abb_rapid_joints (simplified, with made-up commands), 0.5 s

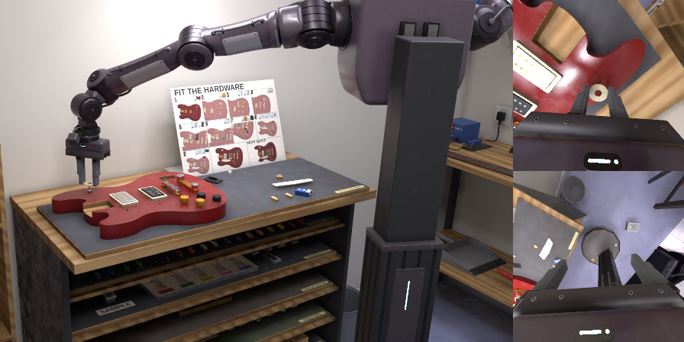R joints 157 53 -120 140 -78 44 -157, 305 -190 439, 0 1 -100, -51 -86 0, 110. L joints 54 70 -115 21 -46 46 37, 254 783 91, 0 0 -100, 45 89 0, 31. Torso joints 914. Base. Camera -1466 696 714, 92 -21 -32, -20 -98 5
T_ROB_R: MoveAbsJ [157.3,53.2,-120.4,140.5,-77.7,43.9,-157.5], v10, fine, tool0;
T_ROB_R: g_MoveTo 110.0;
T_ROB_L: MoveAbsJ [54.5,69.8,-115.4,20.5,-45.8,45.8,36.8], v10, fine, tool0;
T_ROB_L: g_MoveTo 30.8;
Set_torso [914.0];
Set_base [0.0,0.0,0.0];

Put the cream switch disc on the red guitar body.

T_ROB_L: MoveAbsJ [50.7,68.1,-115.4,18.1,-41.9,48.1,39.8], v40, fine, tool0;
T_ROB_L: g_MoveTo 26.3;
